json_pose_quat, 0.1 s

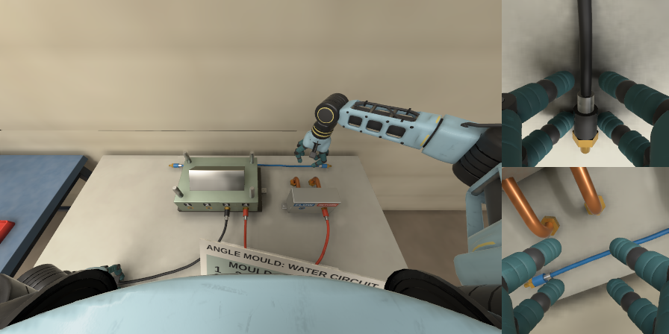R 506 -217 1016, 0 0 -100, 41 91 0, 35, tips 19 -25 131, 19 26 131, -19 26 131, -19 -26 131. L 113 446 865, 0 0 -100, -99 -12 0, 17, tips 18 17 131, 19 -16 131, -19 -17 131, -19 17 131. Base. Head 0 56. Camera 124 1 1527, 56 0 -83, 0 -100 0
{"right": {"position": [0.506, -0.217, 1.016], "rotation": [0.002, -0.210, -0.978, -0.001], "gripper": 0.035, "thumb": [0.019, -0.025, 0.131], "index": [0.019, 0.026, 0.131], "middle": [-0.019, 0.026, 0.131], "ring": [-0.019, -0.026, 0.131]}, "left": {"position": [0.113, 0.446, 0.865], "rotation": [0.001, 0.747, -0.665, -0.001], "gripper": 0.017, "thumb": [0.018, 0.017, 0.131], "index": [0.019, -0.016, 0.131], "middle": [-0.019, -0.017, 0.131], "ring": [-0.019, 0.017, 0.131]}, "base": [0.000, 0.000, 0.000], "head": [0.000, 0.976]}

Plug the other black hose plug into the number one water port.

{"right": {"position": [0.506, -0.217, 1.017], "middle": [-0.019, 0.025, 0.131]}, "left": {"position": [0.113, 0.446, 0.864], "rotation": [0.000, 0.748, -0.664, -0.001], "gripper": 0.010, "thumb": [0.018, 0.013, 0.131], "index": [0.019, -0.012, 0.131], "middle": [-0.019, -0.019, 0.131], "ring": [-0.019, 0.019, 0.131]}, "head": [-0.001, 0.974]}
